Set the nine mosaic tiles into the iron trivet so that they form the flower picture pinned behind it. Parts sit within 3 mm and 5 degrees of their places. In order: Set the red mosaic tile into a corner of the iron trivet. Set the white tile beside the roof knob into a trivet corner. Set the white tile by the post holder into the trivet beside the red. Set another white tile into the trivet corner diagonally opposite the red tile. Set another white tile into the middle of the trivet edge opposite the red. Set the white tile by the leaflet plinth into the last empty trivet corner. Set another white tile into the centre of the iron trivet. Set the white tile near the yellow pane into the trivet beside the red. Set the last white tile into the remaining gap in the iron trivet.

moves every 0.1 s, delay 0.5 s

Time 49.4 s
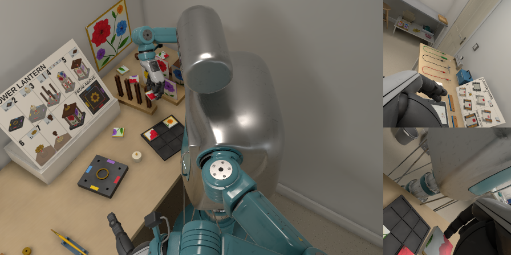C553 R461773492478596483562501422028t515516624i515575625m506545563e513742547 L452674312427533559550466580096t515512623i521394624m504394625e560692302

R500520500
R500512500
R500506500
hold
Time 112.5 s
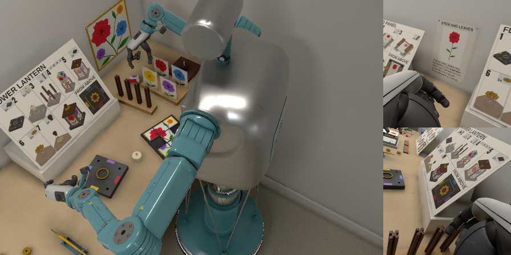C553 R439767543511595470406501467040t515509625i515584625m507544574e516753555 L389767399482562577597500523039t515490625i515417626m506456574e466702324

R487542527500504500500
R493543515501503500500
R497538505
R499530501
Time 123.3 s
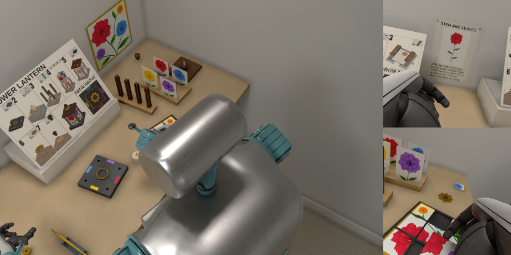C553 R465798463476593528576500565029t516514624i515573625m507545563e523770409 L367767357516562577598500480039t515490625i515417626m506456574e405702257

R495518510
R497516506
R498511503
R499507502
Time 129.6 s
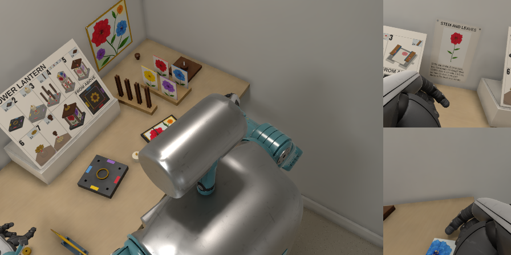C553 R527814525442561554568500573040t515509625i515584626m506544574e575764423 L367766357516562577598500480039t515490625i515417626m506456574e405702257

Rt499502500i499498500
Rt499504500i499496500
hold
Rt500504500i500496500
Rt499504500i500496500
Ri500496500
Rt499504500i500495500
Ri500495500
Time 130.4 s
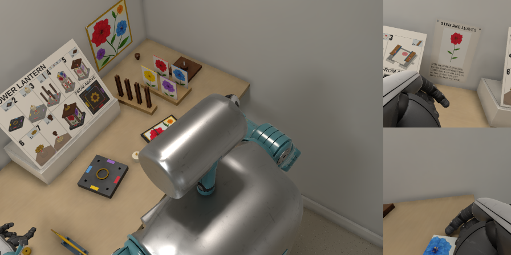C553 R527814525442561554568500573038t516511625i515583626m506544574e574765423 L367767357516562577598500480039t515490625i515417626m506456574e405702257

Rt500504500i500495500
Rt499504500i499494500
Rt499500500i499499500
R500495499t499503499i500495499m500500499
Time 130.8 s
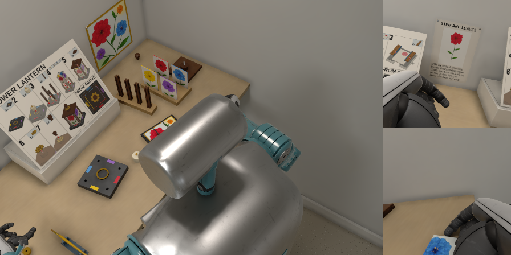C553 R527814525442561554568500573031t516515625i515578626m506544574e574765423 L367767357516562577598500480039t515490625i515417626m506456574e405702257

R500486499t500508499i501492499m500500497
R498475499500497500500i501492499
R494470495500492500500t501510499i501492499m500500497
R486472489500482500500i501491499m500500497
R479479483500473499500m500500497e535466517
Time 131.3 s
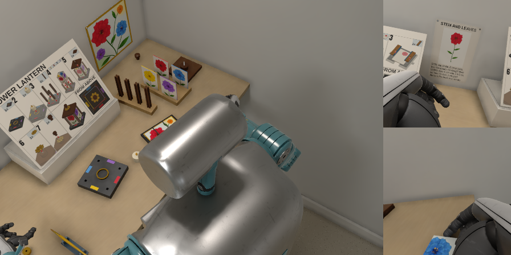C553 R527814525442561554568500573029t515516625i515576626m506544574e575764423 L367767357516562577598500480039t515490625i515417626m506456574e405702257

R475486480500469500500m500500497e529461522
R474492479499468500500
R473495480499467500500m500500497
R473497480500467500500
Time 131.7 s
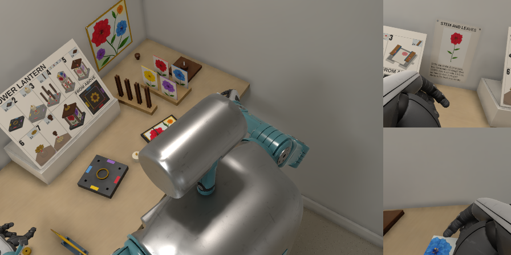C553 R523802522435561546558500582028t515517624i515575626m507544570e584758425 L367767357516562577598500480039t515490625i515417626m506456574e405702257

R475498482500469500500m500500497
R477499483500471500500e485473530
R477499483500471500500
R474502481499469500500m500501498
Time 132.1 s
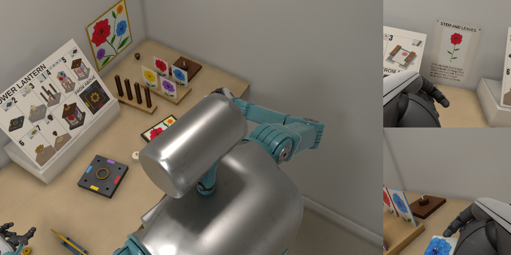C553 R511798512422562511514500599028t515517625i516575626m507544567e593742436 L367766357516562577598500480039t515490625i515417626m506456574e405702257

R476503483500472500500
R479505485500476499500
R484508489500483499500
R490511494500490500500
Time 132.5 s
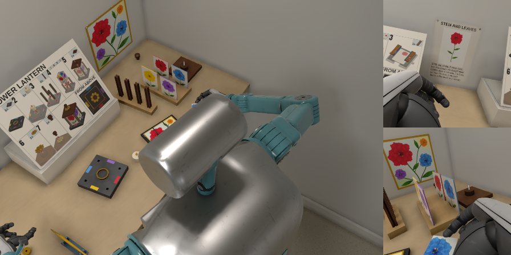C553 R499798501426562473465499594028t515517625i516575626m507544564e587731448 L367767357516562577598500480039t515490625i515417626m506456574e405703257

R495510497500495500500
R498506499
R500503500
hold
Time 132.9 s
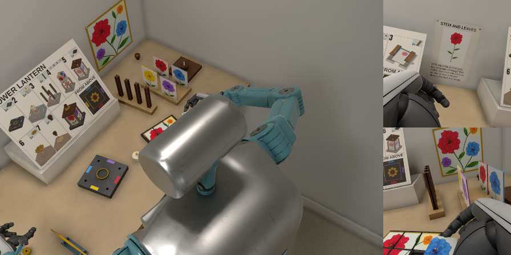C553 R492800495438562452439500579028t515517625i516575626m507545563e575733453 L367767357516562577598500480039t515490625i515417626m506456574e405702257

Rt502509499
hold
hold
R496501497
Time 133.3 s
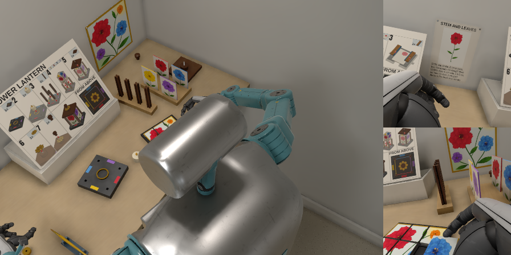C553 R491803494440562449436500577028t515517625i516575626m507545563e571736454 L367767357516562577598500480039t515490625i515417626m506456574e405702257

R491502493499500500500
R485504489498501499500
R480506488
R481508488499501499500
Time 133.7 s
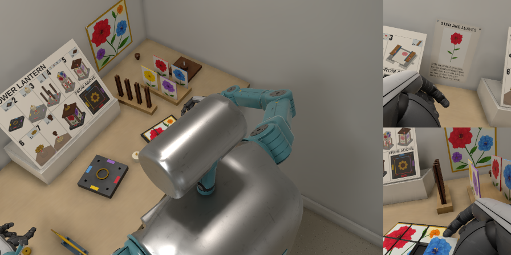C553 R491803494440562450436500577028t516517625i516575626m507545563e571736454 L367767357516562577598500480039t515490625i515417626m506456574e405702257

R486510491
R493509495
R497508497
R500505499
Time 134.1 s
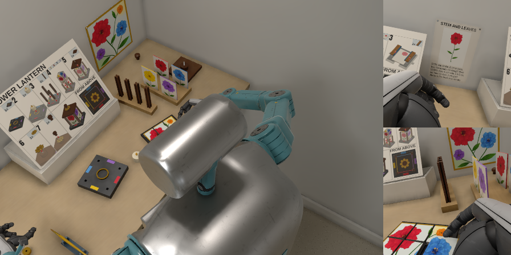C553 R485805490440562449436502577028t516517625i516575626m507545563e569737453 L367767357516562577598500480039t515490625i515417626m506456574e405702257

R500503500
hold
hold
hold
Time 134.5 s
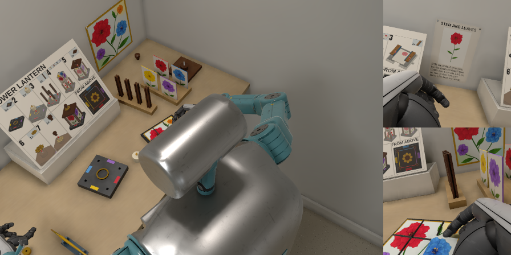C553 R481809487440562449437503577028t516517625i516575626m507545563e567739453 L367767357516562577598500480039t515490625i515417626m506456574e405702257

R500499501499499500500
hold
R499500500
R500501500
hold
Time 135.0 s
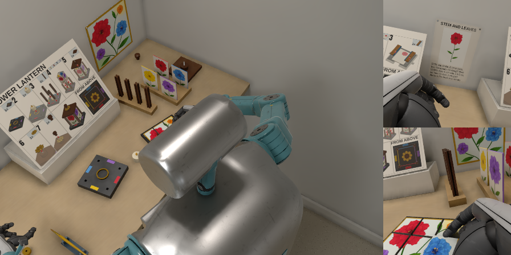C553 R481810487440562449437503577028t516517625i516575626m507545563e566740453 L367767357516562577598500480039t515490625i515417626m506456574e405702257

hold
hold
Rt500505499i500496499
Rt500499500i500499500
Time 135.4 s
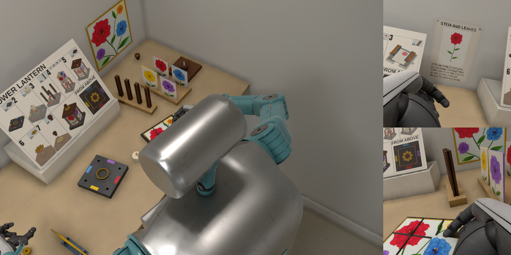C553 R481810488441561448436503577028t516517625i516575626m507545563e565740453 L367767357516562577598500480039t515490625i515417626m506456574e405702257

Ri500501500
Rt500498500i500502500
Rt500498500i500502500
Rt500496500i500505500m500500502
Rt500495500i500507500m500499506
Rm500498507
Ri500503500m500499507
Rm500500506
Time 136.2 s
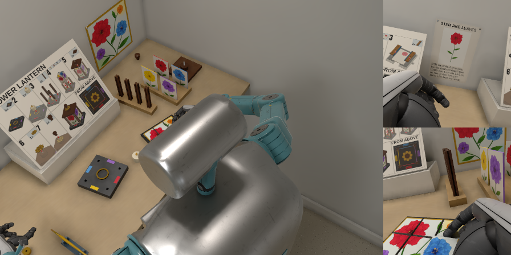C553 R481810488440561448436503577031t516515625i515577626m507545563e565740453 L367767357516562577598500480039t515490625i515417626m506456574e405702257

hold
Rt499500500
hold
hold
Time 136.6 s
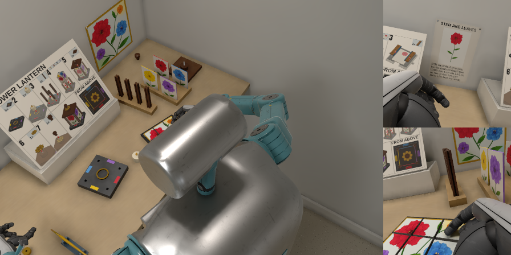C553 R481810488440561448436503577038t516510625i515584626m507543570e565740453 L367767357516562577598500480039t515490625i515417626m506456574e405702257

R501493500t500494500i500507500
R503485501t500488500i500512500
R510478506501500500500
R519474511501500501500
R529471517
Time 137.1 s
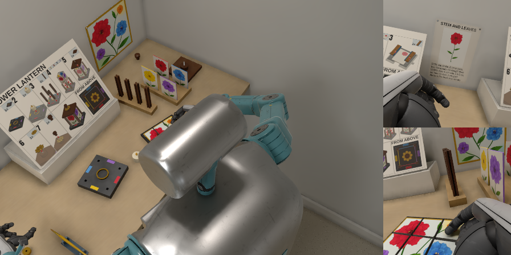C553 R481810488440561448436503577039t515510625i515584626m507543574e566740453 L367767357516562577598500480039t515490625i515417626m506456574e405702257

R536470521501499501500
R535473520
R529479517501500501500
R521485512
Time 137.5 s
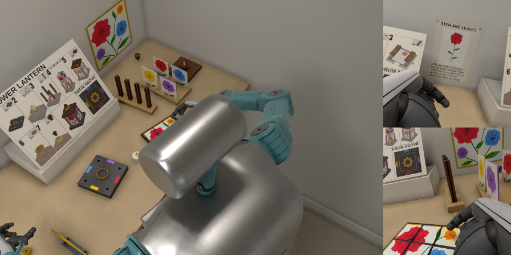C553 R485801490440562449436502577056t515498625i515595626m507543574e572734454 L367767357516562577598500480039t515490625i515417626m506456574e405702257

R515490508500500501500
R509494505
R505497503
hold
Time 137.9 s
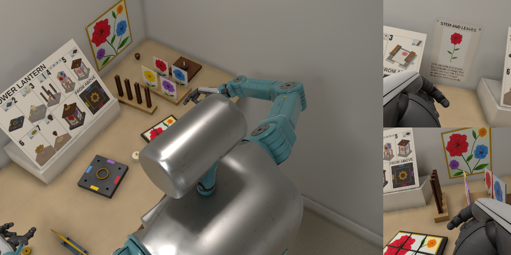C553 R499790499440562450436500577057t515498624i515595626m507543574e579726454 L367766357516562577598500480039t515490625i515417626m506456574e405702257

hold
hold
hold
hold
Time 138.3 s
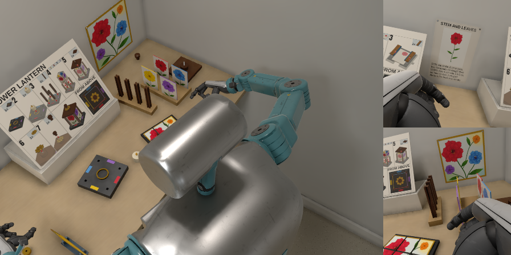C553 R504787501439561450436500577057t515498624i515595626m507543574e581724454 L367767357516562577598500480039t515490625i515417626m506456574e405702257

hold
hold
hold
hold
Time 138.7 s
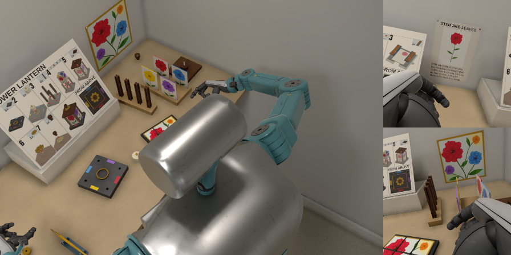C553 R504787501439561450436500577057t515498624i515595626m507543574e581724454 L367767357516562577598500480039t515490625i515417626m506456574e405702257

hold
hold
hold
hold
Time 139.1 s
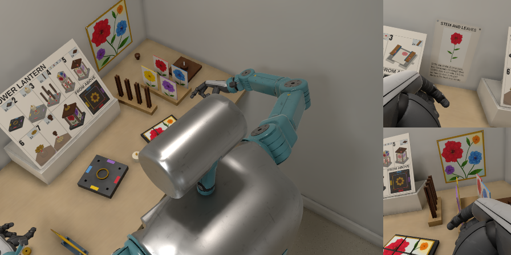C553 R504787501439561450436500577057t515498624i515595626m507543574e581724454 L367767357516562577598500480039t515490625i515417626m506456574e405702257

done
